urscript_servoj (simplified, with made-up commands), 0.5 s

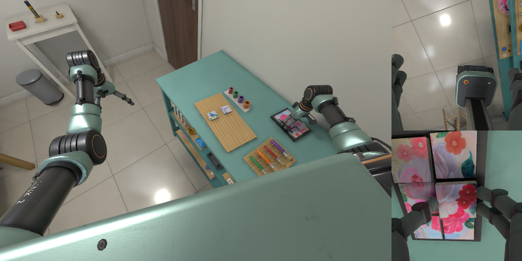R joints 6 51 68 47 -80 -120, 416 -618 37, 2 -8 -100, -23 97 -8, 46, tips 0 -31 145, 12 31 147, -12 31 146. L joints 51 0 52 0 -103 90, 656 236 161, 0 0 -100, 0 -100 0, 126, tips 0 75 145, 12 -74 147, -12 -74 147. Torso joints 782. Base. Camera 119 -18 727, 48 -12 -87, -25 -97 0
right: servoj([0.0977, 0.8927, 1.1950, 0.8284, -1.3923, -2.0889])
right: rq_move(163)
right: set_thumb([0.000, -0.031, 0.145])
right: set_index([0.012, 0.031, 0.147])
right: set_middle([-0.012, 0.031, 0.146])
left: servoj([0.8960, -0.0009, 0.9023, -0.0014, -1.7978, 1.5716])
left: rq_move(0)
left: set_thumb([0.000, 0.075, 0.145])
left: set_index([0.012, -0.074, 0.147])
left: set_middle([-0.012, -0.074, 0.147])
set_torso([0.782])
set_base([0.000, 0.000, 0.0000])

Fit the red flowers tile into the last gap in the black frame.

right: servoj([0.0826, 0.8828, 1.2135, 0.7947, -1.3762, -2.0676])
right: rq_move(159)
right: set_thumb([0.000, -0.033, 0.146])
right: set_index([0.012, 0.033, 0.147])
right: set_middle([-0.012, 0.033, 0.146])
set_base([0.000, 0.000, -0.0002])
